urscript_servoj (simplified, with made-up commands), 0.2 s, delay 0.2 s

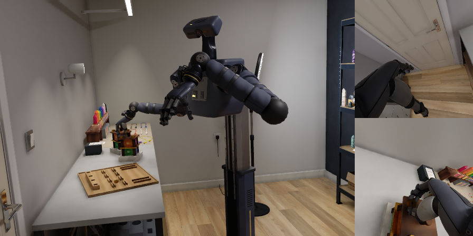R joints -34 41 58 86 39 -60 18, 229 -761 177, 1 -2 -100, 52 -85 2, 15, tips 13 32 124, 24 61 125, 6 63 125, -10 43 56, -22 42 51. L joints 40 64 -13 129 64 -100 40, 457 321 435, 0 0 -100, -100 0 0, 96, tips 15 12 123, 21 -106 124, 4 -106 125, -13 -107 122, -28 -104 102. Torso joints 910. Base. Camera 1071 1307 625, -52 -84 -16, -84 54 -6
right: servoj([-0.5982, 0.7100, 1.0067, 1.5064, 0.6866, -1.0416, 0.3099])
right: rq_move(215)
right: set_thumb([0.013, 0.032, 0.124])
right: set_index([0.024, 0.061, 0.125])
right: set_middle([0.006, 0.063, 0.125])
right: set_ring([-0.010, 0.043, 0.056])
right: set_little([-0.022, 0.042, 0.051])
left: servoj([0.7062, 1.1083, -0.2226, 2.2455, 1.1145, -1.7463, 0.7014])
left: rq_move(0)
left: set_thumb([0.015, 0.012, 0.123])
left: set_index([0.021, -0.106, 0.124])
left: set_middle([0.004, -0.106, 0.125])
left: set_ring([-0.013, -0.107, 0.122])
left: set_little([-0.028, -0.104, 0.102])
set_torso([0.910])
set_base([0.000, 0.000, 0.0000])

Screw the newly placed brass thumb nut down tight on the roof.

right: servoj([-0.4952, 0.6888, 0.9626, 1.5460, 0.4129, -1.2026, 0.6654])
right: rq_move(255)
right: set_thumb([0.026, 0.057, 0.114])
right: set_index([0.022, 0.050, 0.121])
right: set_middle([0.006, 0.048, 0.118])
right: set_ring([-0.011, 0.042, 0.056])
right: set_little([-0.021, 0.042, 0.051])
left: servoj([0.7066, 1.1098, -0.2203, 2.2519, 1.1170, -1.7494, 0.7060])
set_base([0.000, 0.000, -0.0002])
